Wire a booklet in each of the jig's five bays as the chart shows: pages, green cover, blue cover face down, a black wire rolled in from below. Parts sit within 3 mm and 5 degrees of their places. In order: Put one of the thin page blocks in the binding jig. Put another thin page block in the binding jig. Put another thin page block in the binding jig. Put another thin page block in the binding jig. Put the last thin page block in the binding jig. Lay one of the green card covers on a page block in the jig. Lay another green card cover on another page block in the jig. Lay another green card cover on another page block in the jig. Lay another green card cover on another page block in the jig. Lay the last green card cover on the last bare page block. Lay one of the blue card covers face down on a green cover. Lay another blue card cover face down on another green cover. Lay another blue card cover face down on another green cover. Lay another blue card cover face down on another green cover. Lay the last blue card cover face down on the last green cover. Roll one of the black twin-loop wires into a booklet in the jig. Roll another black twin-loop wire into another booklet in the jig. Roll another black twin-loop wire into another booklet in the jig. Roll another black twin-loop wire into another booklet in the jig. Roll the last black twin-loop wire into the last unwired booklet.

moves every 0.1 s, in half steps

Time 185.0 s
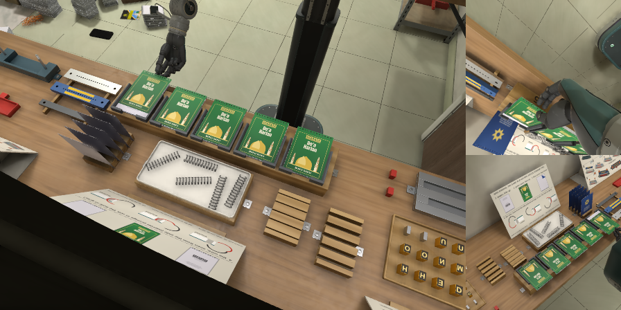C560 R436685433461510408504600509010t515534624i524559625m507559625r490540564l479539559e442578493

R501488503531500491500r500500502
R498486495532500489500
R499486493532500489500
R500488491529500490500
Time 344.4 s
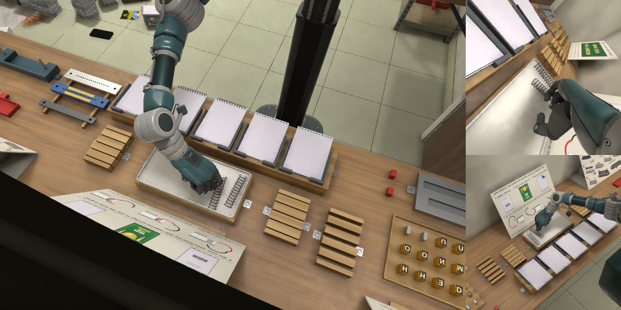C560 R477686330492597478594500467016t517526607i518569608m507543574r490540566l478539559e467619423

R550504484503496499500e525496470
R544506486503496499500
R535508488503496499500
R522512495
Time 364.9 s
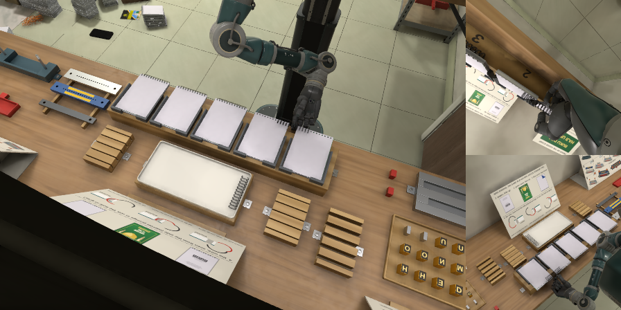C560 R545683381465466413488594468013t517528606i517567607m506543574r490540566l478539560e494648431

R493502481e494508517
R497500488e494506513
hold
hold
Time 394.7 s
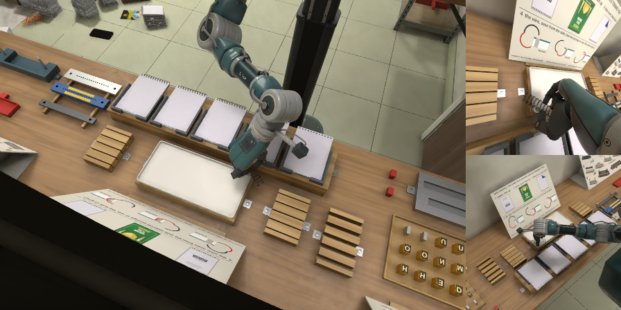C560 R510679339514599510419517444007t517531606i518562608m507544569r490541561l478540555e488640424

R529492527501420498500e452498535
R526494528500420500500e459498534
R528496529500420500500
R529496527501420498500
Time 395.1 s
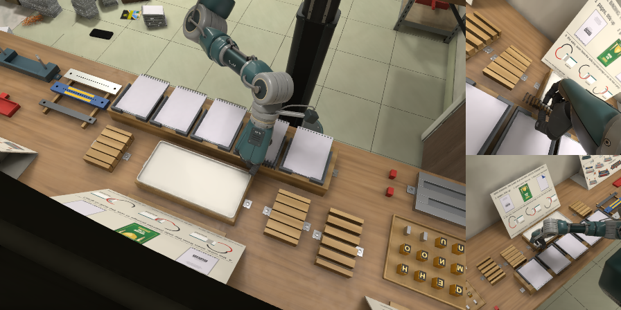C560 R516678346506599516466517408007t517531606i518562608m507544569r490541561l478540555e479639431

R527496526503420499500
R526496528500420500500
R528498529500420500500
R527498531501420498500
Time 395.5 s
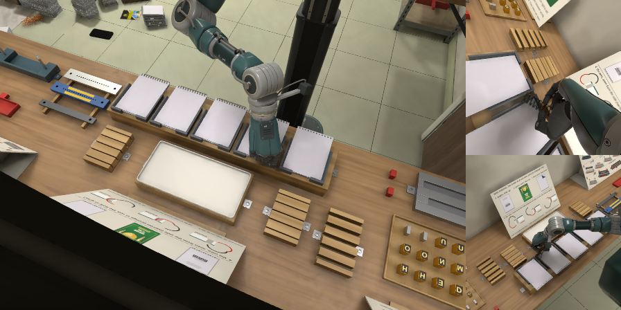C560 R521677351496598517517517403007t517531606i518562608m507544569r490541561l478540555e471635434

R528498529501418498500
R527500531500418500500
R527500531500420500500
R526500530502420501500
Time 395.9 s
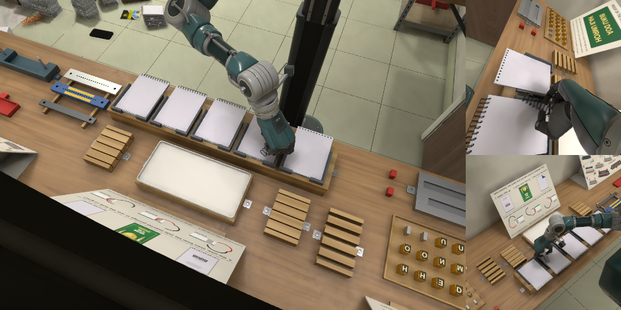C560 R526677357487598512569518430007t517531606i518562608m507544569r490541561l478540555e468631433

R526500530503420499500
R527500531501420498500
R526502530500420500500
R526502530500418500500
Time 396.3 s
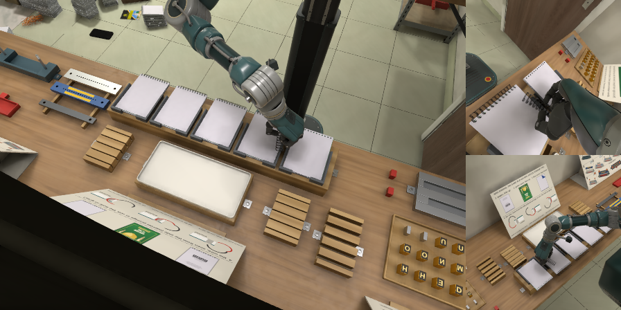C560 R532678364482598502598518489007t517531606i518562608m507544569r490541561l478540555e470629428

R526502530500418500500
R525504532500420500500
R523504531502420501500
R521504530502420501500e523482462
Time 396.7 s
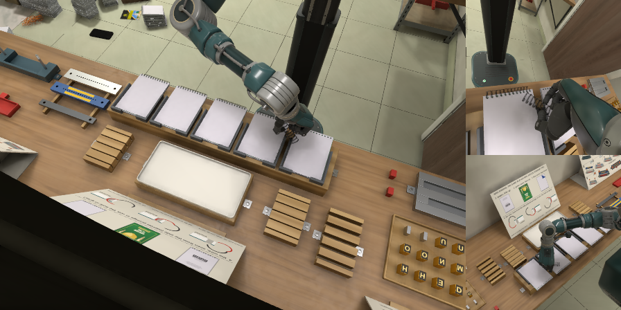C560 R537678370484598491586518547007t517531606i518562608m507544569r490541561l478540555e475627421

R522506528500420500500e523478462
R522508528500422500500e524486467
R521510530502428501500e526492473
R517510524502446501500
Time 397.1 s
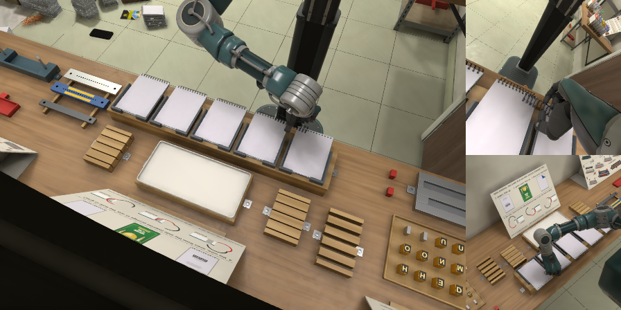C560 R542680376491598484546518587007t517531606i518562608m507544569r490541561l478540555e480624414

R512508517500466500500
R505506509500484500500
Ri501497498
hold
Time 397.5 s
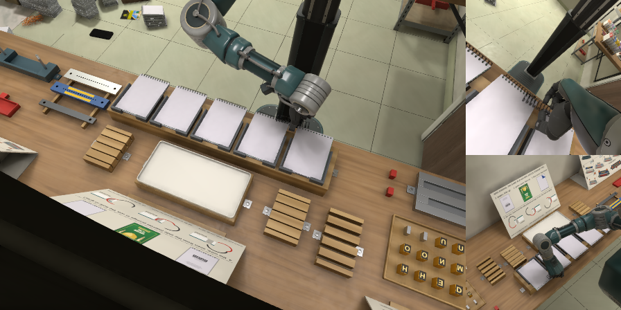C560 R543682378494598483532518593007t517531606i518562608m507544569r490541561l478540555e481623413

hold
R504498502500500500500
R504500502
R504502500
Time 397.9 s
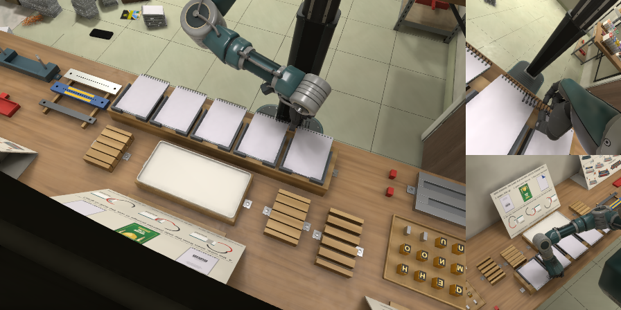C560 R543682378494598483532518593007t517531606i518561607m507544569r490541561l478540555e481624413

R505506498500502500500
R505510498500504500500
R505512498499504502500
R504510500
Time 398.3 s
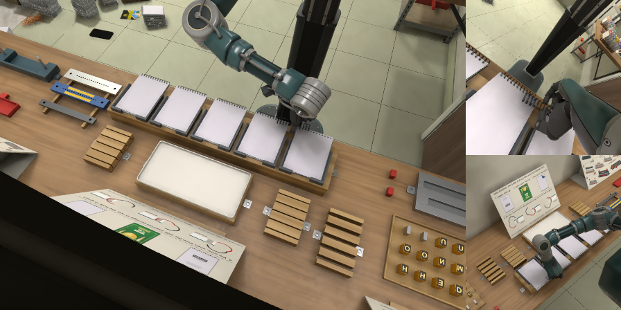C560 R544684377493598483534518592007t517531606i518561607m507544569r490541561l478540555e482624413

R503506499i500498500
R502504501t501500500i500499500
Rt500499500i500501500
Rt500498500
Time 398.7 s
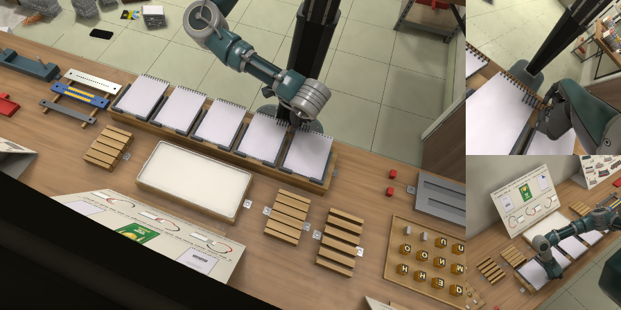C560 R544685377493598483534518592008t518530607i518562607m507544569r490541561l478540555e483625413

Rt499498500i500502500
Rt499496500i499505500m500500501r500500501l500500501
Ri499506500m500500503r500500502l500500502
Rm500500504
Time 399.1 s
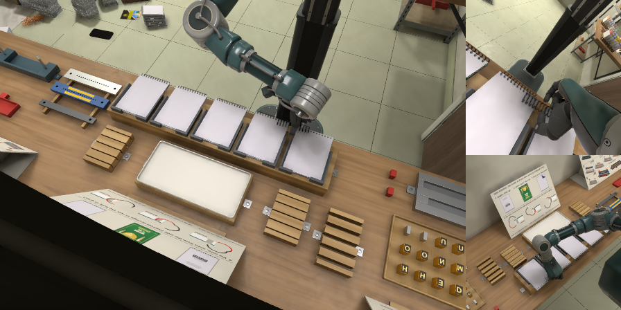C560 R544685377493598483534518592015t517526607i517567607m507544571r490541562l478540557e483625413

Rm500500504r500500502l500500502
Rr500500502
R502498501
R502492501r500500502l500500501
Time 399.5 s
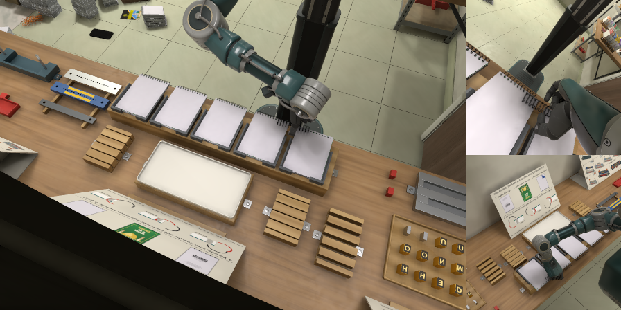C560 R544685377493598483534518592016t517526607i517569607m507544574r490541564l478540558e483625413

R504484502
R505476507490500502500r500499501
R507470514477500507500t501502500i500498501l501499501
R509474522458500513500t501503499i500498500r500500499l501499500
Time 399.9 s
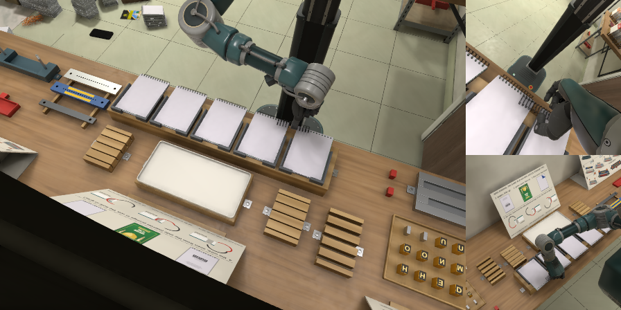C560 R544679379490595471533530589014t517526606i517568608m507544574r490540566l479539559e480623414

R511484528444500520500t501501500r499500500l501499501
R512492530435500520500t500502499i500498499l500500499
R513498528432498521500t500499500i500499500r500500501l500500501
R513504524432498521500i500500501
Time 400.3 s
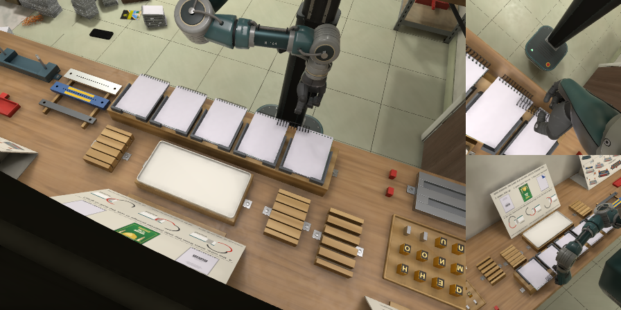C560 R546677383477568431523573564012t517528606i517566607m507544574r490540566l479539559e477623416

R511508519432498521500t500499501
R508510515430500522500i500501500
R507512512430500522500
R505516507430500522500e542548514
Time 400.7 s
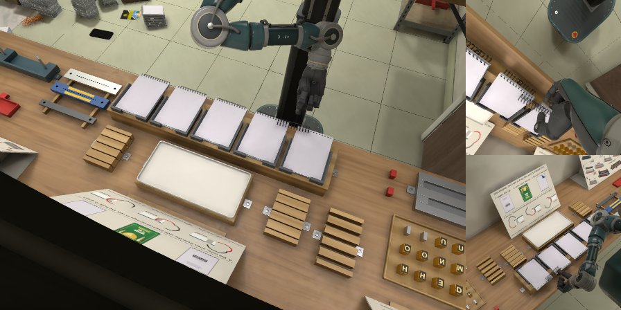C560 R547678385469521407509598519013t517527607i517567608m507544574r490540566l479539560e484629416

R505520503432500521500e536566540
R504524497435498520500e528572558
R500526491441498521500e521564563
R496522489457500515500e514546553
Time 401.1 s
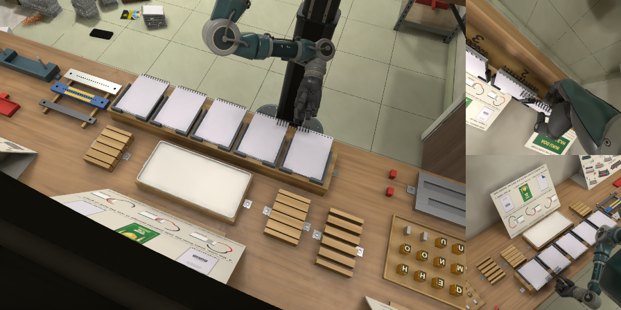C560 R547681384470478407496598479013t517527607i517567608m507544574r490540566l479539560e490643426

R496518489473500509500e506530538
R497510492488500506500e501514521
R499504497496500503500
hold
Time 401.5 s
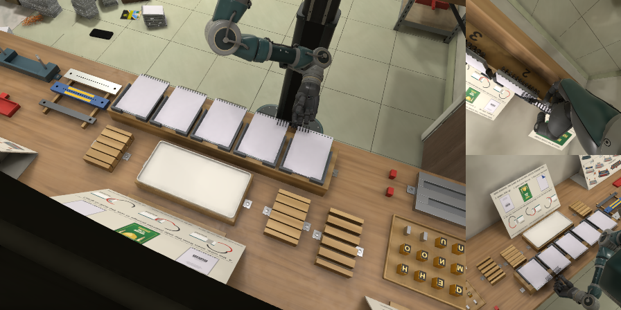C560 R546683383471466411492594467013t517527607i517567608m507544574r490540566l479539560e491647432

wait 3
R503500499
R504500497
hold
hold
R502500501
hold
R501500498
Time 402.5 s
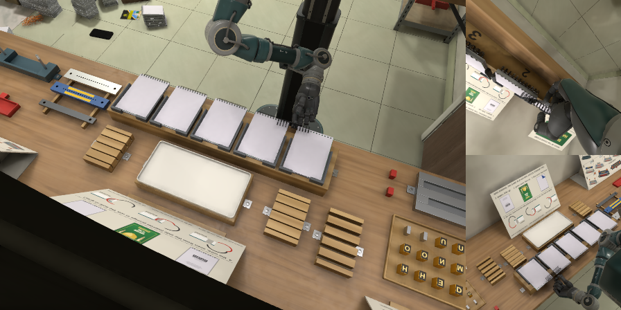C560 R546683383471466411492594467013t517527607i517567608m507544574r490540566l479539560e492647431

R499502493501500503500e495502506
R493504486e490506515
R490504480501500503500e489504513
R491502478501500503500
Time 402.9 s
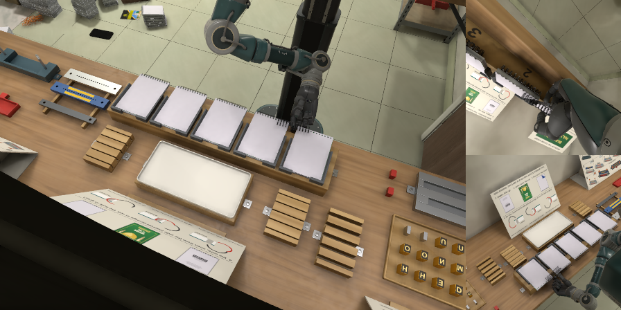C560 R545684380471466410491594467013t517527607i517567608m507544574r490540566l479539560e490648433

R493502481
R498500490
R502500496
hold
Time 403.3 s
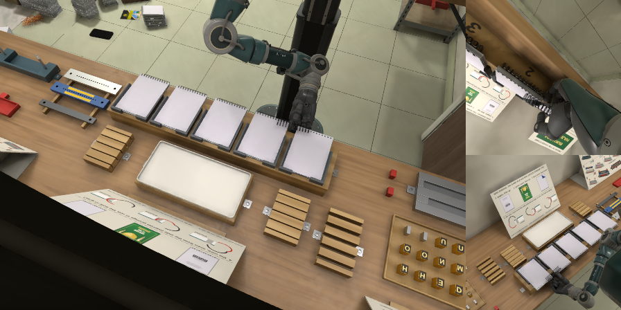C560 R543684377472466410490594468013t517527607i517567608m507544574r490540566l479539560e489647433

hold
Rt500503500i500497500
Rt500505500i500495500
hold
Ri501495500
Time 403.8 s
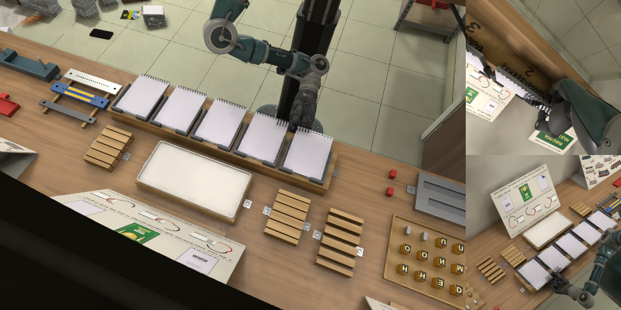C560 R543684377472466410490594468007t517532607i518563608m507544574r490540566l479539560e489647433

Ri501495500
Rt500501499i501495500
Rt500502499i500495500
Rt500503500i500495500
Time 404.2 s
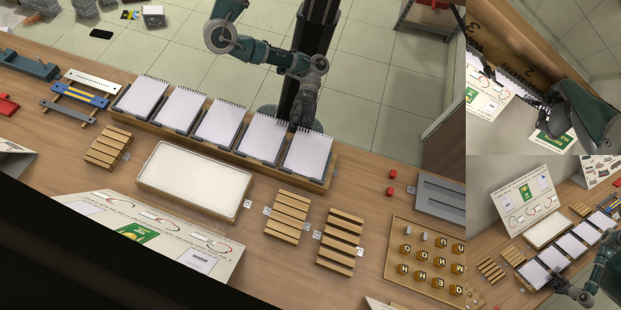C560 R543684377472466410490594468003t517533606i519558608m507544574r490540566l479539560e489647433

Rt500499500i500499500l500500499
Rt501501499i501498498m500500499r500500498l500500498
Rm500500497r500500497l501500497
R503494504t500504499i500497499r500500497
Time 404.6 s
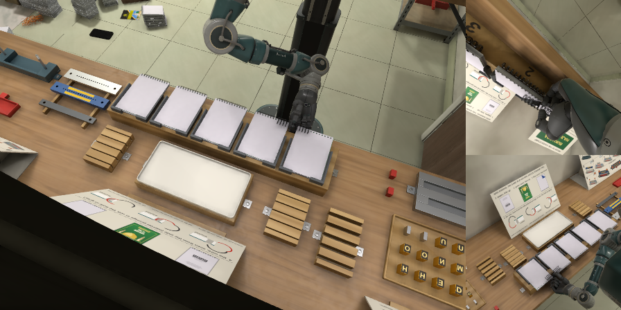C560 R543684377472466410490594468003t518533606i519557608m507544573r490540565l479539558e489647433

R504488506t500503499i500497499m500500497r500500497l501501498
R508480506504502500500m500500497l500501498
R514476507511502496500r500501498
R529478500527504491500
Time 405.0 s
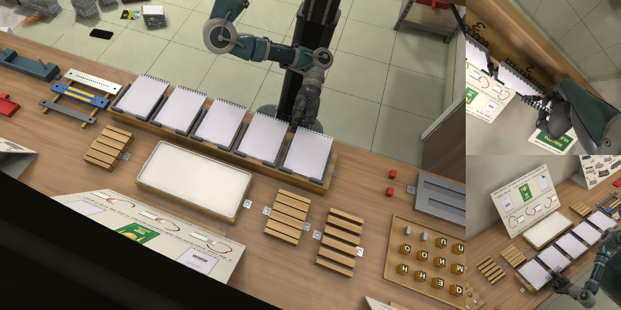C560 R545680378470473409492596474002t517533607i518557608m507544569r490541562l479540556e489647433

R541486493543506485500e521510501
R553490487552506483500e534518507
R566490483554504479500
R557492478551506482500
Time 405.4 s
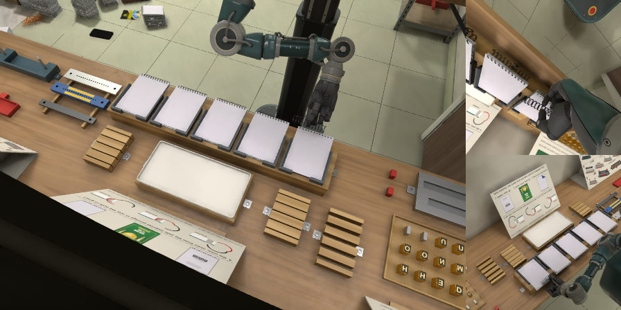C560 R554679376465508407502600508002t517533607i518557608m507544568r490541561l479540555e496650432

R539494488544506483500
R522496495530506488500
R514498498517502493500
R509500500508500497500
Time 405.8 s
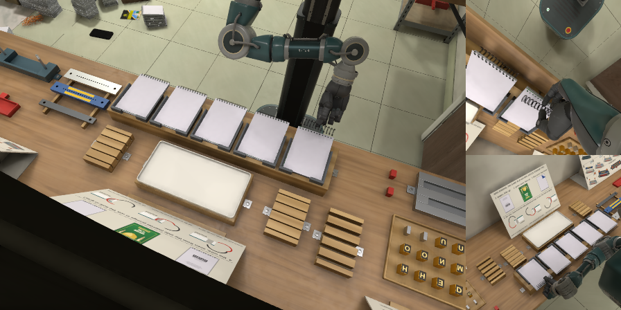C560 R560680374464534413512594532002t517533607i518557608m507544568r490541561l479540555e503650429

hold
R502500501
hold
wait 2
R504506506499500497500
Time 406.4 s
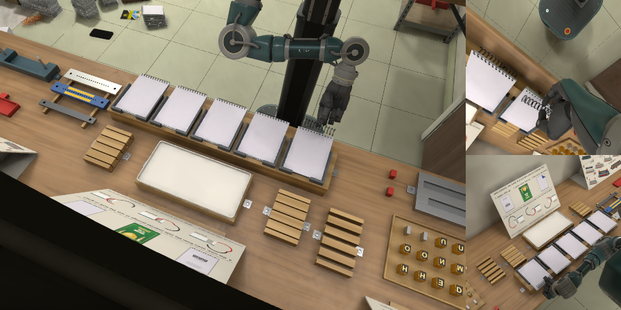C560 R560680374464534413513594532002t517533607i518557608m507544568r490541561l479540555e503650429

R506514512498500495500
R507524517498500490500
R508534520499498488500
R506538516503498490500
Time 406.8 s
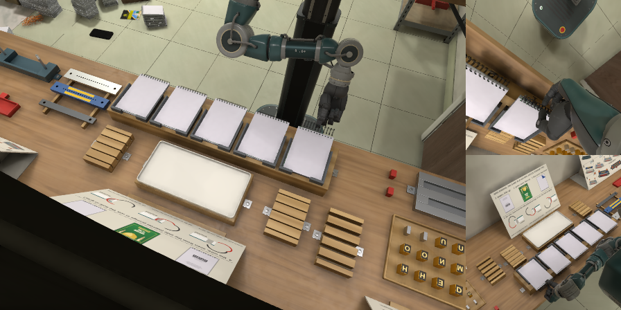C560 R561686377467536413519593532002t517533607i518557608m507544568r490541561l479540555e501652433

R504534506503500493500
R500522496
R497510488503500499500
R495502487
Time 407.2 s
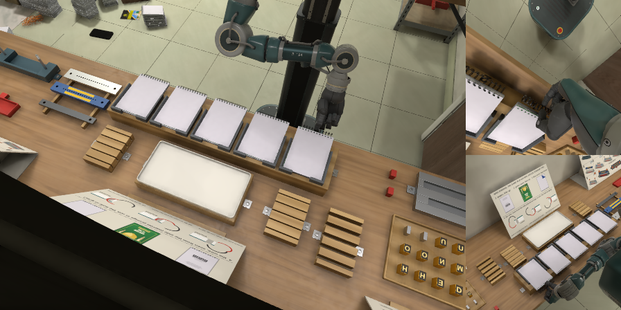C560 R561690376468539414522592534002t517533607i518557608m507544568r490541561l479540555e500652435

R496500489
hold
hold
hold
R502498501t500502499i501496498l500500499
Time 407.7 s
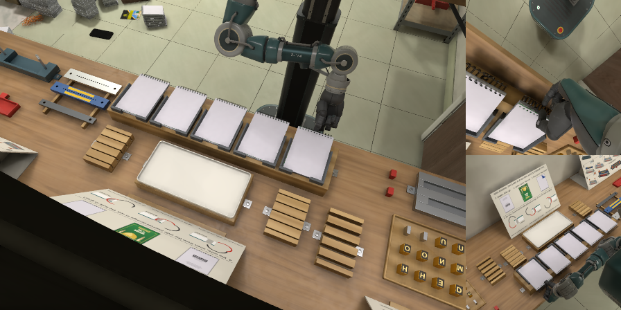C560 R560690375468539414522592534002t517533607i518557608m507544568r490541561l479540555e500652434

R502496501
R502492501
R504488502497500501500
R504488502492500503500
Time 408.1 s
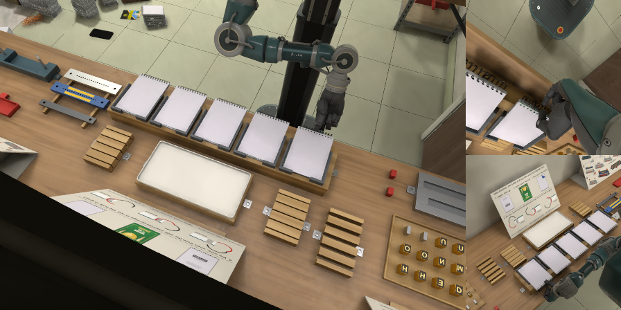C560 R560689375468539414521592533002t517533607i519557608m507544568r490541561l479540555e500652434

R504492502487500505500
R502496501478500509500
R502502501467500513500
R504506502462500515500
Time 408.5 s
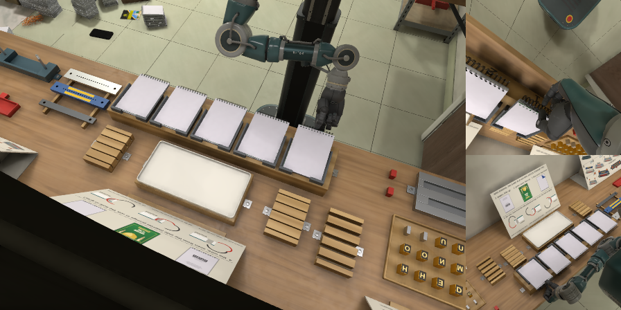C560 R560687374466526409517596521002t517533607i519557608m507544568r490541561l479540555e500652434

R504506502459500516500
R502506501459500516500
R502506501461500517500
R502504501469500514500
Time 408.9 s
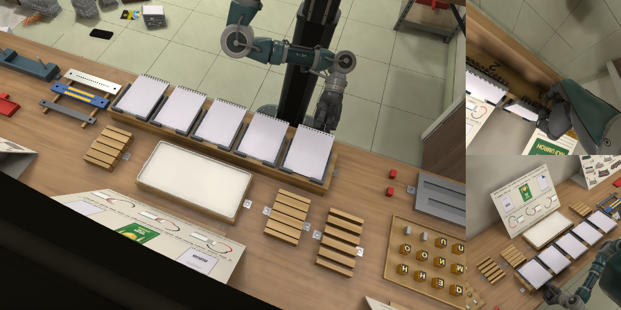C560 R560687374465490407503599488002t517533607i519557608m507544568r490541561l479540555e503654435

R502502501478500509500
R502502501487500505500
hold
hold
